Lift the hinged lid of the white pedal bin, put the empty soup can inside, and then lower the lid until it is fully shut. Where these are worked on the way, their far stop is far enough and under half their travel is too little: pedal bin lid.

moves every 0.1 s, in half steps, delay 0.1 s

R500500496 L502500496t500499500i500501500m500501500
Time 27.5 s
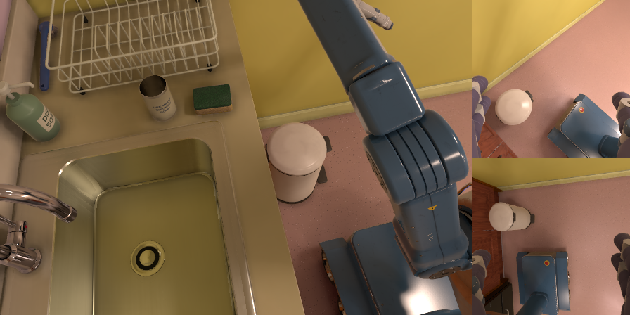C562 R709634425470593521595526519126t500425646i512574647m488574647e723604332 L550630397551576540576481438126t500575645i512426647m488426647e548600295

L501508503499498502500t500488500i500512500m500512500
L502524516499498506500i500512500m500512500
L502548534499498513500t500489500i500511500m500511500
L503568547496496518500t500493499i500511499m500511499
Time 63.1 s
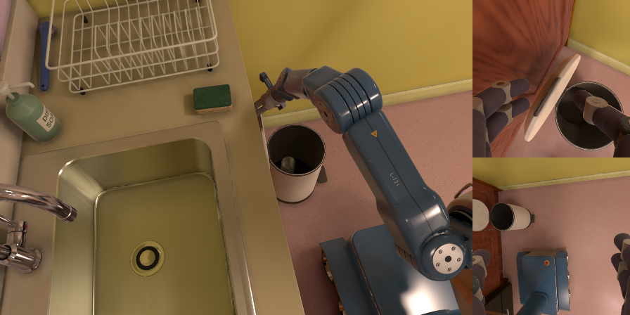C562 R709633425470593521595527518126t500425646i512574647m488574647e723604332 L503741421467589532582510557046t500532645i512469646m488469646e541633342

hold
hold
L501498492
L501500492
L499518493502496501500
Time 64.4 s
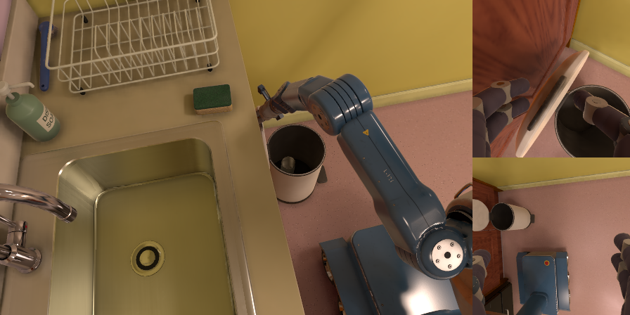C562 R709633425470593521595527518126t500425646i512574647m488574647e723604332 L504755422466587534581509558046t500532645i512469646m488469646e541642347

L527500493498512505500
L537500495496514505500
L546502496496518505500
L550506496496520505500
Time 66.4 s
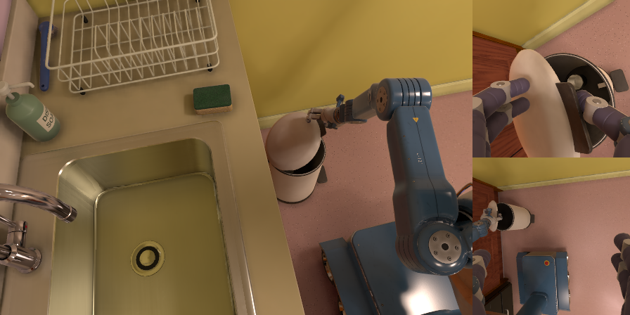C562 R709633425470593521595527518126t500425646i512574647m488574647e723604332 L559787432462582542581551472046t500533645i512469646m488469646e584667364

L538562499503526523500
L532558497504524521500
L525552494504520521500
L519546493504518520500t500499501
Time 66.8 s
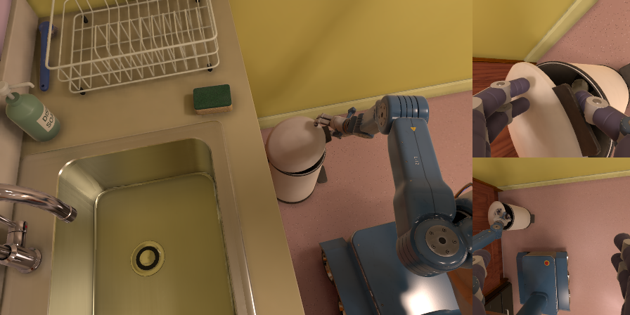C562 R709633425470593521595527518126t500425646i512574647m488574647e723604332 L566800433457575550566564460046t500533645i512469646m488469646e588683363

L516542494505516518500
L511534494504514515500
L510530493505512513500t500498500
L505524494504510511500
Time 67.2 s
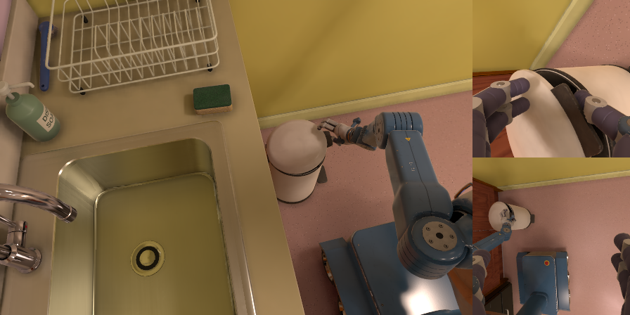C562 R709633425470593521595527518126t500425646i512574647m488574647e723604332 L569808433454568557553572456046t500533646i512469646m488469646e589695360

L503522493504510511500
L501516492505508509500
L500512491503506508500
L500508491502506505500
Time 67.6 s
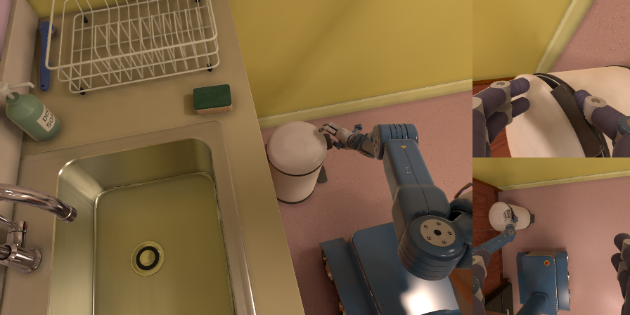C562 R709633425470593521595527518126t500425646i512574647m488574647e723604332 L570813433453564561546577455046t500532646i512469646m488469646e589703358

L500506491502506505500t500499499
L497504492
L497502492501502503500
L497500492501502503500
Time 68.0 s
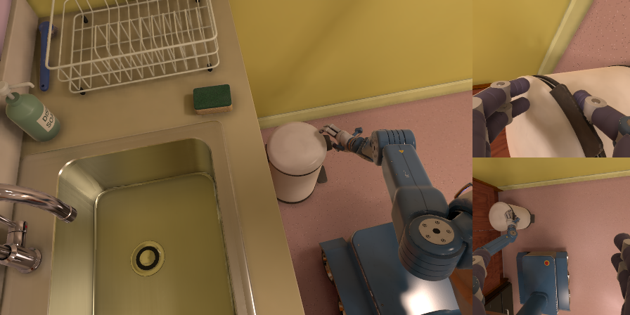C562 R709633425470593521595527518126t500425646i512574647m488574647e723604332 L571816433453562563542578455045t500532645i512469646m488469646e589707356

L497500492501504503500
L499498493
L497498492501502503500
L497498492
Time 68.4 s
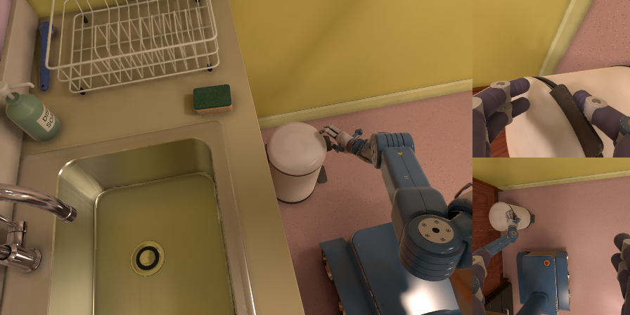C562 R709633425470593521595527518126t500425646i512574647m488574647e723604332 L571817433454561565540579454045t500532645i512469646m488469646e589709355

L497498492501502503500t500499500
L497496492
L498498490499500502500
L498498490499500502500
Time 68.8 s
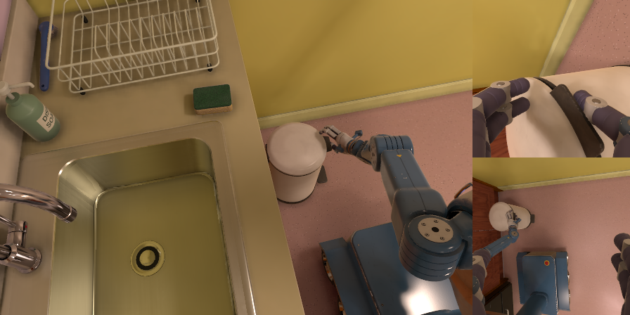C562 R709633425470593521595527518126t500425646i512574647m488574647e723604332 L571818433453560565539580454046t500532645i512469646m488469646e589711354

L498498490499500502500
L497494492499500502500
hold
hold
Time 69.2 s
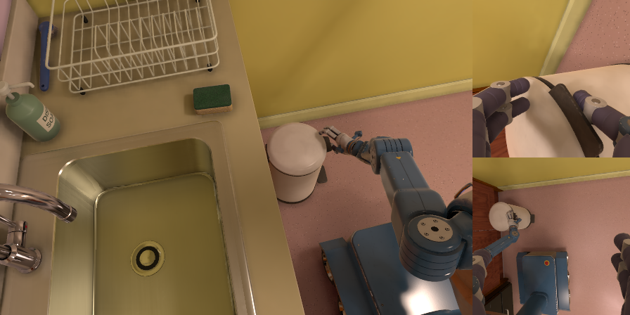C562 R709633425470593521595527518126t500425646i512574647m488574647e723604332 L571819433452559565538580454045t500532645i512469646m488469646e589713353

L510492493500504496500t500506500i500494500m500494500
L518494495500506491500t500521500i500482500m500482500
L522494495499508488500t500529500i500471500m500471500
L523488497499508488500t500535500i500464500m500464500
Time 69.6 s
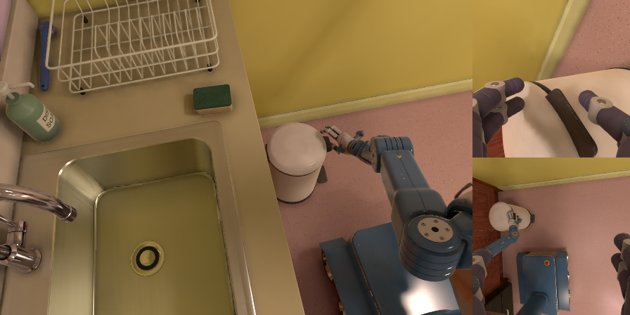C562 R709633425470593521595527518126t500425646i512574647m488574647e723604332 L574819433458562566540578452078t500549646i512454647m488454647e589711354

L527474499493506486500t500524500i500476500m500476500
L526454501487506485500t500515500
L519424502482508486500i500494499m500494499
L506404501481508489500t500503499
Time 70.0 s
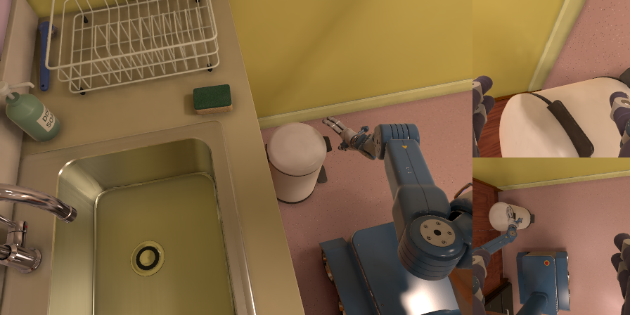C562 R709633425470593521595527518126t500425646i512574647m488574647e723604332 L580811435468571563545570444126t500574646i512429647m488429647e590696360

L493400501487506494500
L487410499494504499500t500500499
L486432498497502503500
L489454495
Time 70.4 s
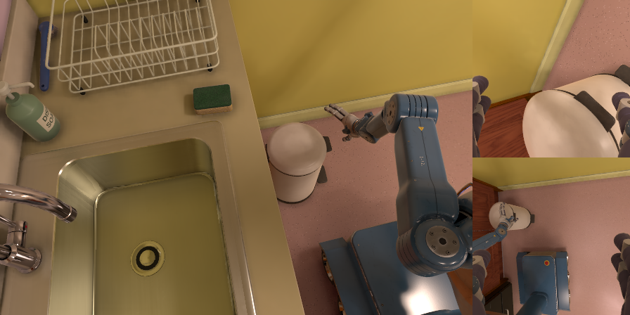C562 R709633425470593521595527518126t500425646i512574647m488574647e723604332 L578793436472575559544565438126t500575645i512426646m488426646e592675363

L494476495
hold
L499496493
hold
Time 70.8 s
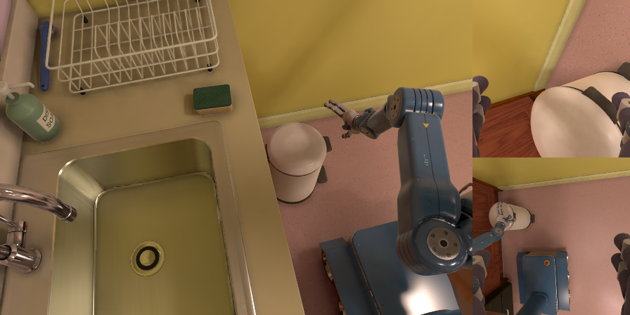C562 R709633425470593521595527518126t500425646i512574647m488574647e723604332 L577791436471576559544565438126t500575645i512426646m488426646e593672363

hold
hold
L499496493500502500500
hold
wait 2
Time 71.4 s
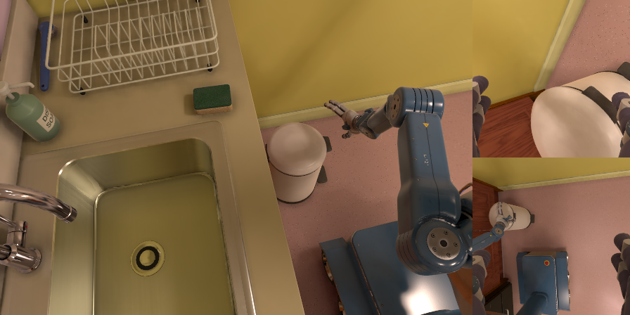C562 R709633425470593521595527518126t500425646i512574647m488574647e723604332 L577790436472576559543565437126t500575645i512426646m488426646e592672363

hold
hold
hold
hold
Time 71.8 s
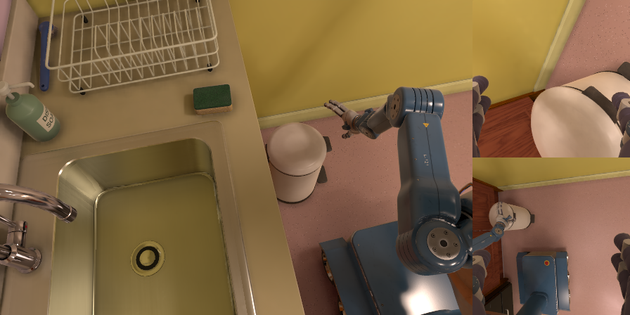C562 R709633425470593521595527518126t500425646i512574647m488574647e723604332 L577790436472576559543565437126t500575645i512426646m488426646e592672363

hold
hold
hold
hold
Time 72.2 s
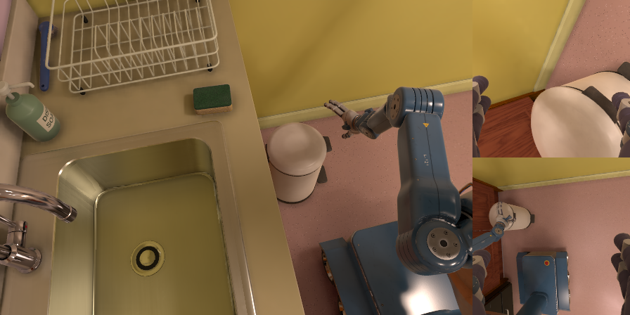C562 R709633425470593521595527518126t500425646i512574647m488574647e723604332 L577790436472576559543565438126t500575645i512426646m488426646e592672363

done
